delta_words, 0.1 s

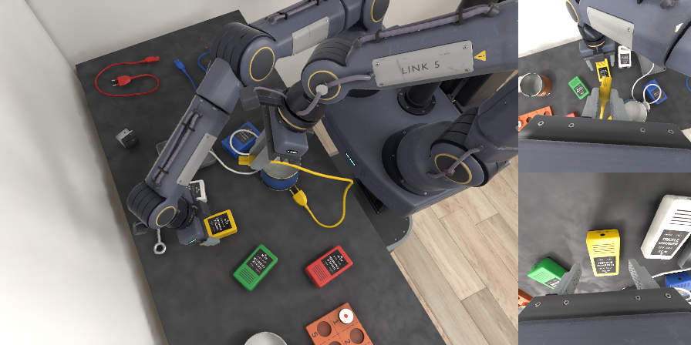R -124 845 257, 32 94 12, -36 0 93, 80. L -5 595 305, -45 88 -13, -9 10 99, 18. Base. Camera 912, 0 91 42, 100 0 0

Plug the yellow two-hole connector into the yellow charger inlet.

R right 0 L left 1 down 55 near 1 ccw 4 tipright 2 close 18
